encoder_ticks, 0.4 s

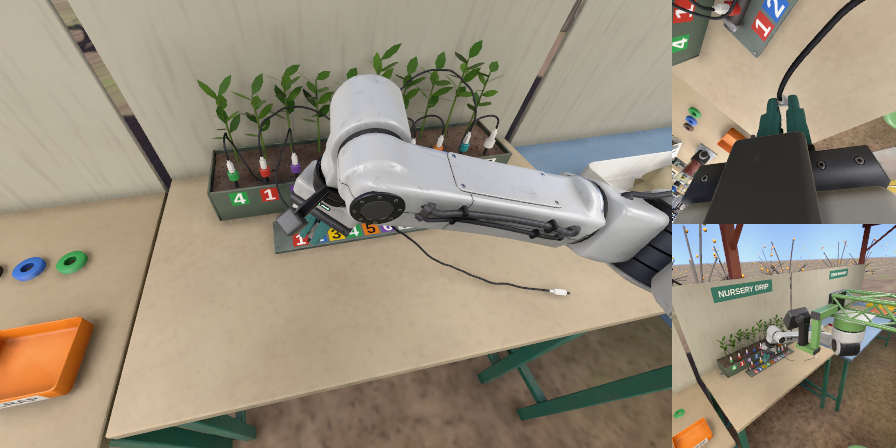R joints 42 70 -86 126 66 -87 119, 807 156 172, 21 27 -94, -59 -73 -34, 11. Torso joints 459. Base. Head -12 50. Camera 518 179 535, 63 -13 -77, -21 -98 0
2522,2844,1075,3482,2803,1054,3404,11,459,0,0,2048,1912,2617

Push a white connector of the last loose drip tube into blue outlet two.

2487,2900,1033,3417,2727,1064,3246,0,459,0,0,2048,1912,2617
